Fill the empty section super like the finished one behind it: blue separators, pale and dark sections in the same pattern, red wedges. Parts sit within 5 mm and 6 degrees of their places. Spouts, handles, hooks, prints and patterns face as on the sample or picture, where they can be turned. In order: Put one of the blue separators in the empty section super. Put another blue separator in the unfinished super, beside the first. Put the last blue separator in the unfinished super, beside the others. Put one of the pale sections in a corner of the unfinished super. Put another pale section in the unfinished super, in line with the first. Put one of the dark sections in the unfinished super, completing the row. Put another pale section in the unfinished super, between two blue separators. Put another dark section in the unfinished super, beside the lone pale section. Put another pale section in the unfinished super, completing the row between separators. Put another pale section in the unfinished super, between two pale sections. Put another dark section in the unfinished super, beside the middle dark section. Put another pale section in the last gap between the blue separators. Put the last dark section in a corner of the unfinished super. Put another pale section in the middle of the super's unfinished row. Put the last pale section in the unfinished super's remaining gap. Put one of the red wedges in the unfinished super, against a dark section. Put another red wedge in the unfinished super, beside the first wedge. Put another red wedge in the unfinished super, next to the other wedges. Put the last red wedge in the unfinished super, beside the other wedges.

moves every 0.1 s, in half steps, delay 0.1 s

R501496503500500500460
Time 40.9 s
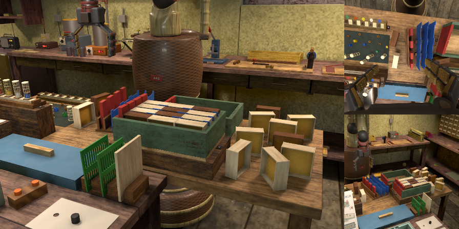C520 R423547553500600500596500472132e462403616

R513496500500500500460
R533494497500500500460
R558506491
R581524489
R592542487500498500460
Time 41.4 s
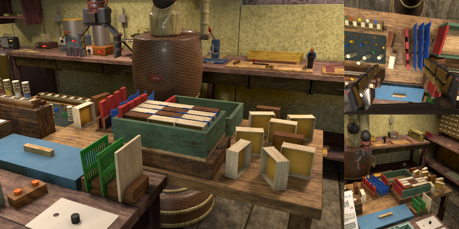C520 R431548552499600500596501472125e465402616

R592550487500498500460
R590556488501498498460
R588558487499498497460
R583562488499500497460
R578568490499500497460
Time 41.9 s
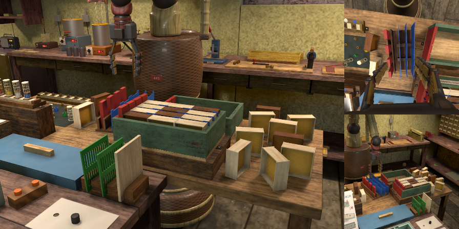C520 R455562547499600501596501474081e473407607

R562572493499500497460
R542572496498498499460
R522560499498500499460
R508540501498500499465
R499520502
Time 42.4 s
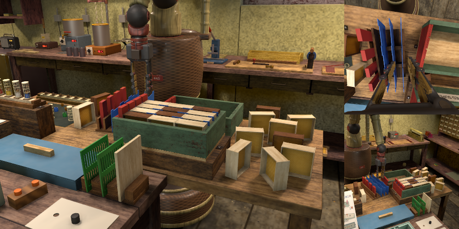C520 R468580545499600501596501474036e478418595

R499510504
R499504504
hold
hold
hold
hold
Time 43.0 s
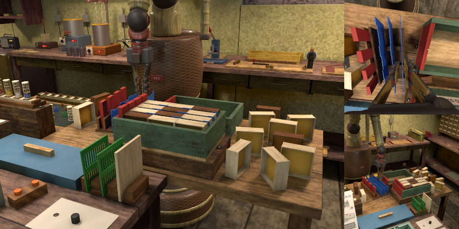C520 R468583545500600500597501474014e477420592

hold
R497494503
hold
R499494504
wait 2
R499514502
R499532502501500498500
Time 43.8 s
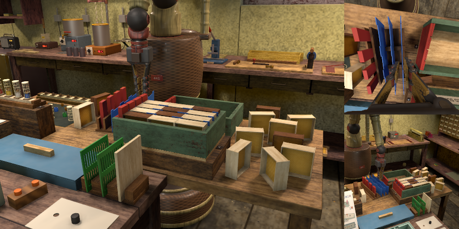C520 R467582545499600500597501474014e477420593

R499546502
R498546499
R499544502
R499536504498500499486
R499522504
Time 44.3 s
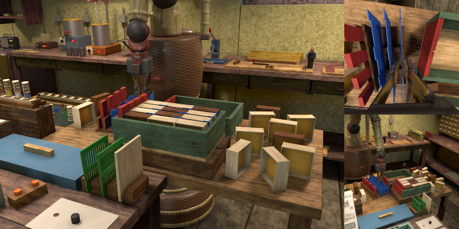C520 R467594545500600501597500474014e476428586

hold
hold
hold
hold
hold
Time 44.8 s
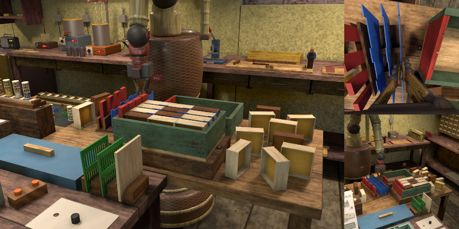C520 R467597545501600500597500474002e475431585

hold
hold
R499472502
R499444502
R500412500
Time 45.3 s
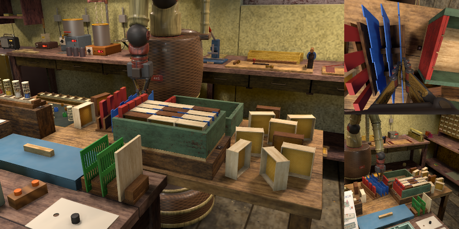C520 R467596545501600500597500474001e475430586

R499396504
R497386501
R497384501
R497384501
R502388501502496501500
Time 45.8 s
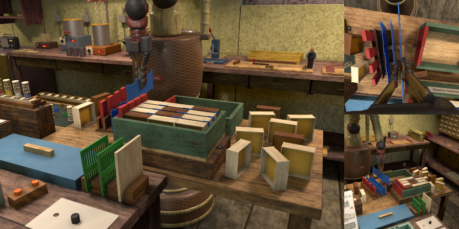C520 R467570545500600499597499474001e479412601

R517408494500486500500
R534434489501474498500
R544466484501466498500
R547488481501462498500
R547502483499462497500
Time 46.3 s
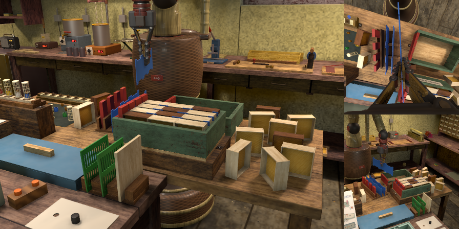C520 R473550543500600500599500490001e484402612

R546506485499462497500
R547510487499462497500
R549512484496462499500
R549514484496462499500
R547516483499462497500
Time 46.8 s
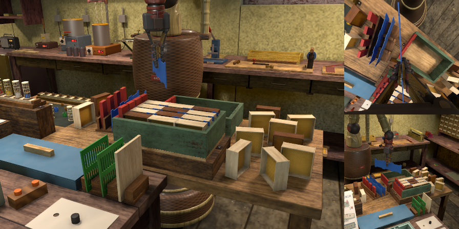C520 R486552538501600500597499525001e489404607

R547516483499462497500
R547516483499462497500
R548516485496462499500
R548516485496462499500
R548520485497462497500
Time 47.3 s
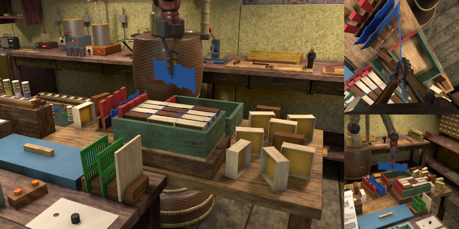C520 R499558533502600499582499557001e494408602

R546522485499462497500
R547526483499462497500
R547526483496464499500
R543532486496466499500
R540536489496468499500
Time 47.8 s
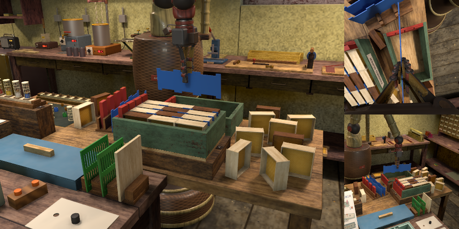C520 R512565528503600499558499581001e501414595

R529536491499476497500
R517528495498486499500
R504518499498494499500
R501508504
R499500502
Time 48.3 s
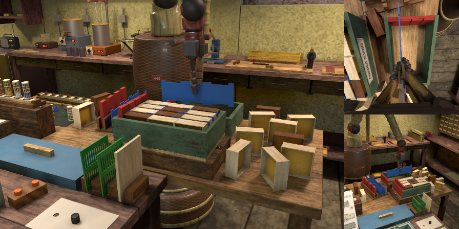C520 R519574525504600498542500591001e505421589

hold
hold
R500504500
R500510500
R499516502
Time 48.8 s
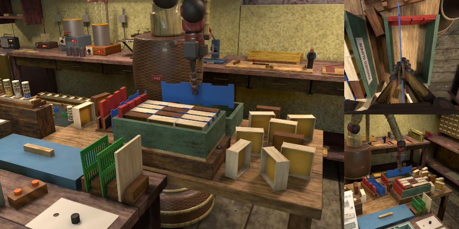C520 R519575525504600498542500591001e505422589

R497516501
R494510504
R494502504
R497508503501500504500
R501516503504500508500
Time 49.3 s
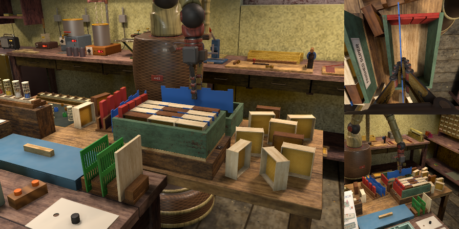C520 R519579525504600498542500591001e505424587

R504516501
R502506501501500503500
R497498501
hold
hold
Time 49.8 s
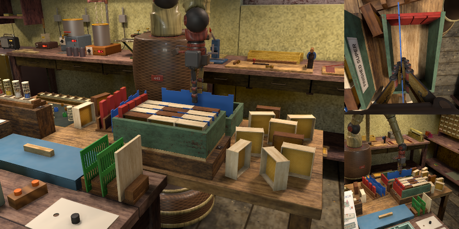C520 R519582525500600500542500591001e507427584

hold
R499516502
R501536503
R499552504
R499554504
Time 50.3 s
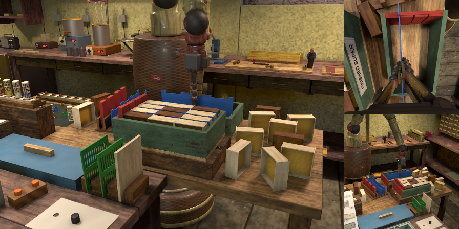C520 R519586525500600500542500591001e508430582

R499544504
R499528504498500499517
R499510502
R499502504
hold
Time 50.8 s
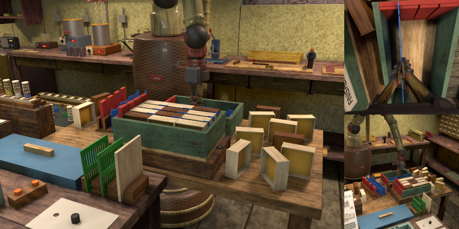C520 R519597525500600500542500591003e509437578

hold
hold
hold
hold
hold
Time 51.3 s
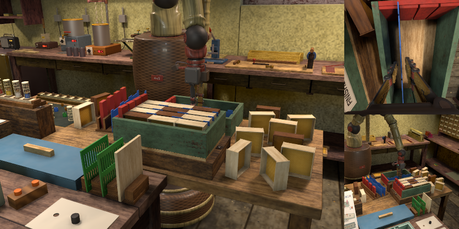C520 R519597525500600500542500591023e509437578

R499472502
R499444502500500500491
R497414501
R492406505500504500500
R473426509500518500500
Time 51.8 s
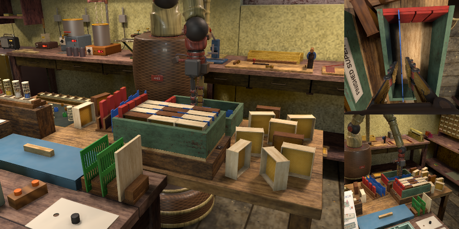C520 R519588525500600500542500591023e508430582

R453460519502530501500
R442484524502536501500
R441490521500538500500
R442494524500538500500
R442496524500538500500
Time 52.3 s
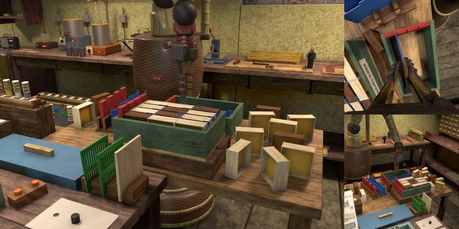C520 R508577529500600500563500577014e500421589

R444498524502538501500
R445498523502538501500
R443498522499538502500
R442500524499538502500
R442500524500536500500
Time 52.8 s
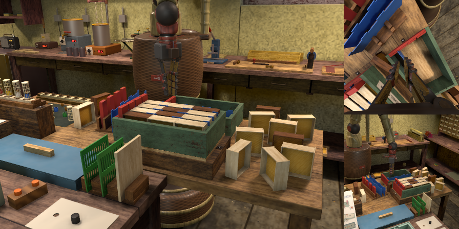C520 R494577534501600500586500551014e492419591

R442500524500536500500
R443498522499538502500
R443500522501538503500
R443500522502536501500
R443502522500536500500
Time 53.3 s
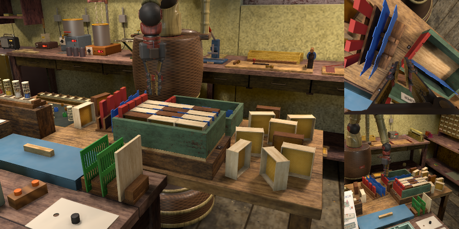C520 R479578540500600500598500519014e484418593

R443504522499538502500
R444504524499538502500
R449506522500534500500
R455508520500528500500
R467510514500522500500
